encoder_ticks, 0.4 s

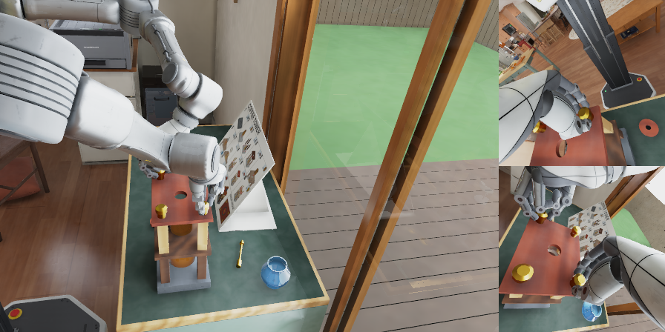R joints 94 62 -119 114 87 -12 2, 607 -180 286, 0 -1 -100, 42 91 -1, 18, tips 15 31 134, 26 66 136, 6 65 135, -11 47 60. L joints 84 27 -84 89 125 -76 -93, 512 -35 286, 0 -1 -100, 95 30 -1, 18, tips 16 -33 133, 26 -67 135, 6 -67 135, -11 -46 60. Torso joints 922. Base. Camera 518 -844 866, 23 79 -57, 97 -21 9
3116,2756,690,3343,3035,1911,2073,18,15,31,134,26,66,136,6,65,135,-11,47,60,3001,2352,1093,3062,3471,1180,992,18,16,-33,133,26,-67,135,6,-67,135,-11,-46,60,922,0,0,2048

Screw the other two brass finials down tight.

2934,2809,872,3391,2605,1754,2535,3,17,56,125,23,50,130,6,57,131,-11,46,60,3007,2302,1098,3020,3450,1063,859,4,17,-56,125,24,-56,131,6,-56,130,-11,-46,60,922,0,0,2048
